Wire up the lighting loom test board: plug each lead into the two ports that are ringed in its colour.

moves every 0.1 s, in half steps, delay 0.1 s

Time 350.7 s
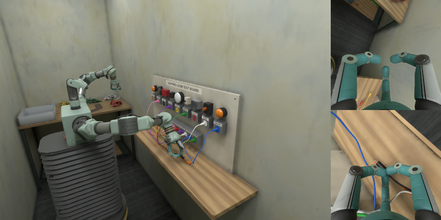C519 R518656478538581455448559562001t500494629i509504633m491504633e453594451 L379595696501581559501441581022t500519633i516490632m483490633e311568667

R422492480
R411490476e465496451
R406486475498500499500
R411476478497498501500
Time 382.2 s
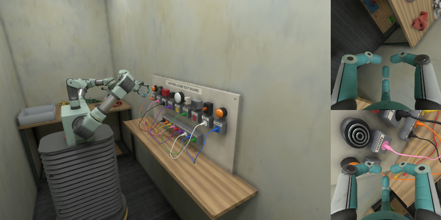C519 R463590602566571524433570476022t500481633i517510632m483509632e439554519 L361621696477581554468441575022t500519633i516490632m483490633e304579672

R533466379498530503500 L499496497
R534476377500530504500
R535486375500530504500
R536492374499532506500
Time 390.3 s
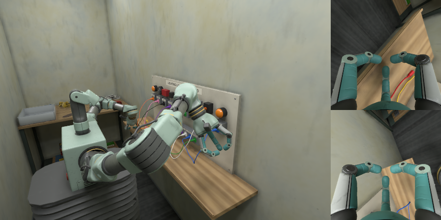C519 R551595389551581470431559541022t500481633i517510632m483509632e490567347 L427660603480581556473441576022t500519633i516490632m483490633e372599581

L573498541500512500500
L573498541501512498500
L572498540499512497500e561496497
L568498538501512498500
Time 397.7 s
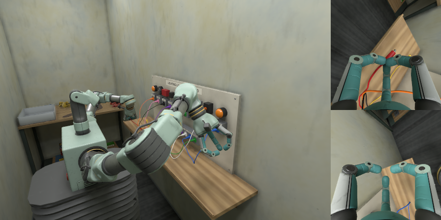C519 R551595389550581470431559541022t500481633i517510632m483509632e489567347 L426634597486580558481440578001t500508630i509497632m491497632e364585576

L519380474502528501500
L519380474502528501500
L521386470500528500500
L527396464500528500500
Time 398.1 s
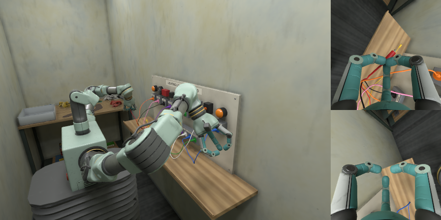C519 R551595389551581470431559541022t500481633i517510632m483509632e489567347 L430613593496580560496440580001t500508630i509497632m491497632e364574572

L537414454501528498500
L550438439503530499500
L565460424503530499500
L577480410502530501500
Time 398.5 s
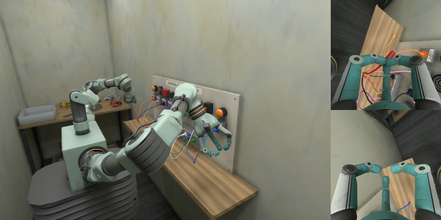C519 R551595389551581470431559541022t500481633i517510632m483509632e490567347 L436599586506579561507439579001t500508630i509497632m491497632e366568568

L583492404500530500500
L585496401500532500500
L585498401501532498500
L586498399501532498500
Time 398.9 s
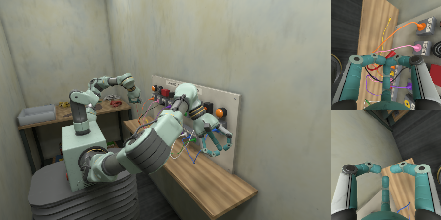C519 R551595389550581470431559541022t500481633i517510632m483509632e490567347 L453597567518579559524438575001t500508630i509497632m491497632e383561565

L586498399501532498500
L587498402501532498500
L587498402501532498500t500495498i489505492m512505492
L585498401498532499500
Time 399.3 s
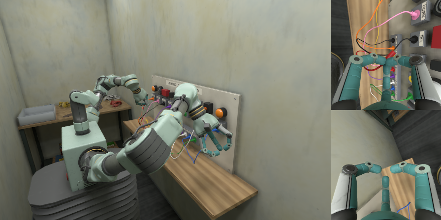C519 R551595389550581470431559541022t500481633i517510632m483509632e489567347 L467597551529578556536437569001t500508630i509497632m491497632e395559561

L585498401498532499500
L586498404499532497500
L586498404501532498500t500495497i488505491m513505491
L586500404501532498500
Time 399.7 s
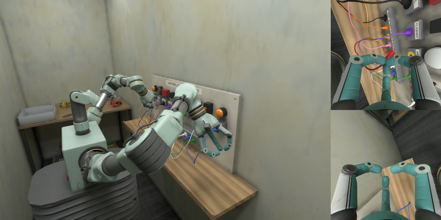C519 R551595389550581470431559542022t500481633i517510632m483509632e489567347 L485597531540578548550437560001t500507630i509497633m492497633e414557552

L584504403501532498500
L583510404499530497500
L582514406499530497500
L580520410501530498500
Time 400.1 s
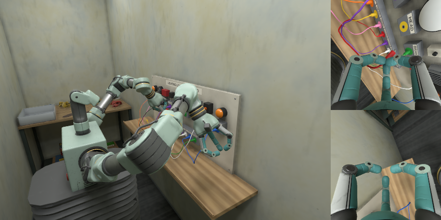C519 R551595389550581470431559542022t500481633i517510632m483509632e489567346 L501598513549578540560437549001t500507630i509497633m492497633e429559542

L581522412501528498500
L582522427501524498500
L581520444499520497500
L576516471499514497500
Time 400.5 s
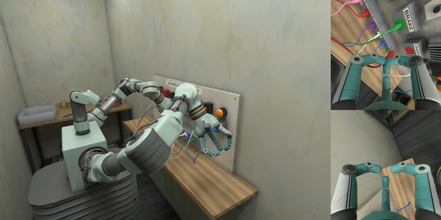C519 R551595389550581470431559542022t500481633i517510632m483509632e489567347 L517603498555577532567436538001t500507630i509497633m492497633e441563533

L565512490499508497500
L547504506
L529500509
L514498508
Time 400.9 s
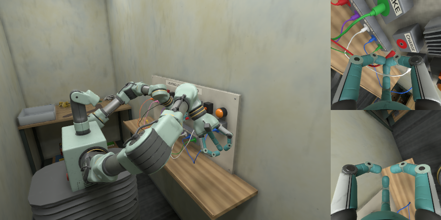C519 R551595389550581470431559542022t500481633i517510632m483509632e489567347 L528605496557577529569436535001t500507630i509497633m492497633e446567529

L506498506
hold
hold
hold
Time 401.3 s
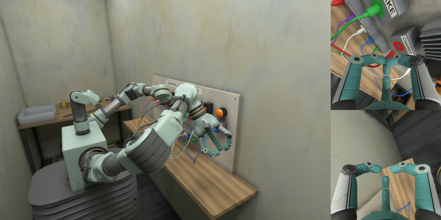C519 R551595389551581470431559542022t500481633i517510632m483509632e489567347 L530605497557577529568436535001t500507630i509497633m492497633e446567529

hold
hold
L496496503
L495496504
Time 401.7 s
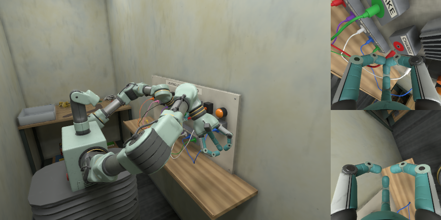C519 R551595389550581470431559542022t500481633i517510632m483509632e489567347 L530605497557577529568436535001t500507630i509497633m492497633e446567529

hold
hold
hold
L508498507499502502500
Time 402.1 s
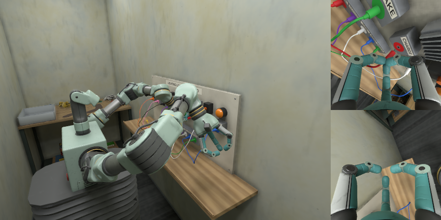C519 R551595389550581470431559542022t500481633i517510632m483509632e489567347 L530605497557577529568436535001t500507630i509497633m492497633e446567530

L517498511
L520502509
L514506503
L510508499
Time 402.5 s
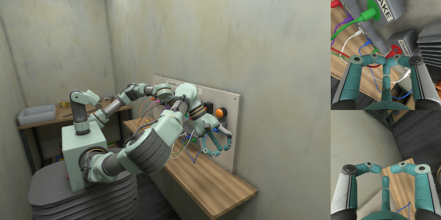C519 R551595389550581470431559542022t500481633i517510632m483509632e489567347 L533606499557577528569437534001t500507630i509497633m492497633e447569529

L508508498
L507504499
L505502503
L503496506
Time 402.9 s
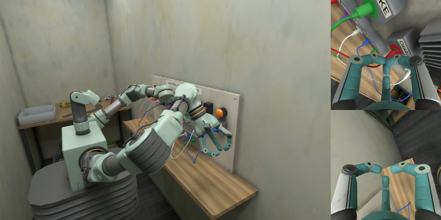C519 R551595389551581470431559542022t500481633i517510632m483509632e489567347 L535607498557577528569437534001t500507630i509496633m492497633e449570528

L502494508m513506490
L502492508
hold
hold
